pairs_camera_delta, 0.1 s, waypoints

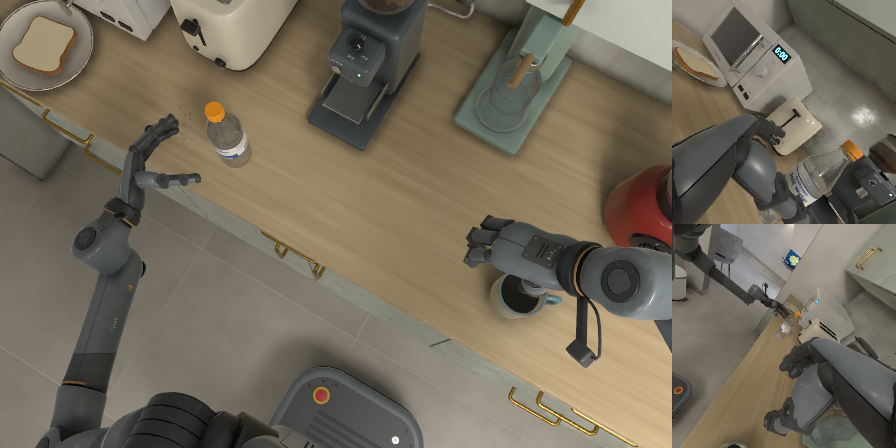R 224 64 856, 2 23 97, -82 -55 15, 61, tips 17 8 123, 27 85 125, 6 85 125, -16 85 121. L -277 -132 1131, 90 -40 15, 43 87 -26, 96, tips 17 13 122, 29 -106 123, 6 -107 125, -18 -107 121. Camera 1183, -2 -23 -97

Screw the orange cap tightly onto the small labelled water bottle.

R: position x=+1 y=-1 z=+1 grip=-1 thumb thumb_x=-1 thumb_y=+0 thumb_z=+0 index index_x=+0 index_y=+0 index_z=-1 middle middle_x=+0 middle_y=+0 middle_z=+0 ring ring_x=+0 ring_y=+0 ring_z=+0 | L: position x=-10 y=+4 z=-3 rotation rx=+0.0 ry=-0.4 rz=+0.1 thumb thumb_x=+0 thumb_y=+1 thumb_z=+0 index index_x=+0 index_y=+1 index_z=+1 middle middle_x=+0 middle_y=+0 middle_z=+0 ring ring_x=+0 ring_y=+0 ring_z=+0
